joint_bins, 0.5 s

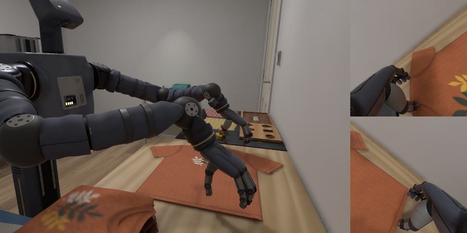R joints 73 31 -70 76 49 -70 45, 697 -174 49, -2 0 -100, 100 0 -2, 65, tips 15 8 125, 21 88 126, 4 88 125, -12 86 122, -28 88 109. L joints 66 33 -58 76 45 -72 36, 700 216 48, 0 0 -100, -100 0 0, 60, tips 15 -12 125, 21 -86 126, 4 -88 125, -12 -87 121, -28 -89 109. Torso joints 592. Base. Camera 715 -663 355, -28 93 -24, 96 29 1

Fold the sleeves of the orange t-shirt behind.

126 118 126 114 122 137 127 142 128 130 128 128 126 128 128 125 128 128 128 128 128 128 128 127 122 127 117 126 134 125 160 128 128 128 128 128 128 128 128 128 128 128 128 128 128 128 128 128 128 128
